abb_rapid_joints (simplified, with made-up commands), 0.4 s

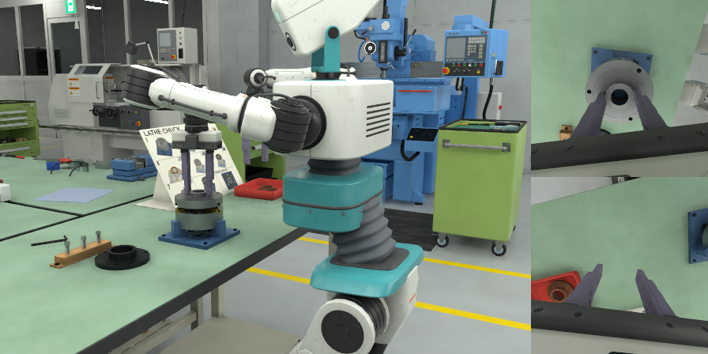R joints 117 55 -107 109 -74 90 -108, 425 -260 978, 0 0 -100, 35 94 0, 64. L joints 106 21 -101 100 -76 83 2, 423 50 934, -1 1 -100, -96 -26 1, 52. Torso joints 324. Base. Camera -457 1191 1256, 49 -85 -20, -86 -50 0
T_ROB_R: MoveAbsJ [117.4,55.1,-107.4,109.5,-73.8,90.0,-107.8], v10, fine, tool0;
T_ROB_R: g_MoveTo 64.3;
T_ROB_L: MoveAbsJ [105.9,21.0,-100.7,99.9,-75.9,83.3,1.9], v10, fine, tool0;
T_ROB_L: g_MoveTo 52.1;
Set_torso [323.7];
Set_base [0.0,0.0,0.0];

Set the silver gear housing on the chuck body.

T_ROB_R: MoveAbsJ [117.4,55.2,-107.4,109.7,-73.9,90.0,-107.7], v10, fine, tool0;
T_ROB_R: g_MoveTo 64.9;
T_ROB_L: MoveAbsJ [105.1,21.0,-101.3,100.3,-76.9,82.5,2.2], v30, fine, tool0;
T_ROB_L: g_MoveTo 42.0;
Set_base [-0.1,0.0,0.0];
